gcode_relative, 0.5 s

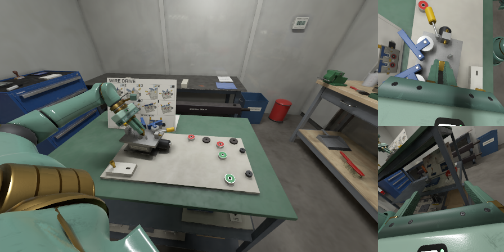R 304 -259 667, 60 79 -7, 76 -60 -26, 110. L 373 531 960, 25 -51 -82, -89 -46 1, 12. Base. Head 40 36. Camera 159 57 1325, 62 52 -59, 64 -77 0

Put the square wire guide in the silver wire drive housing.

T2 G91 G1 X-0.1 Y0.0 Z-5.0 A-0.2 B-0.2 C0.0 S0.0
